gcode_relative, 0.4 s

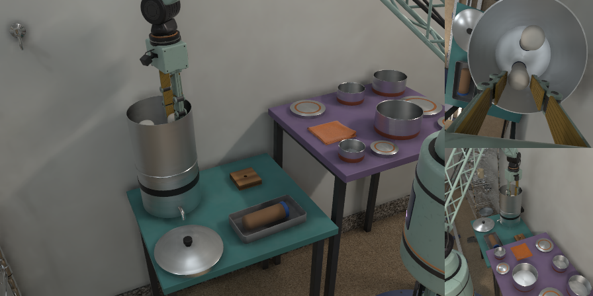R 871 13 333, 0 0 -100, 87 -50 0, 56. Base. Camera 111 1046 983, 42 -74 -53, -88 -47 -6

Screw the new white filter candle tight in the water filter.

G91 G1 X-0.2 Y0.1 Z-22.2 A-0.1 B-0.4 C30.4 S16.4
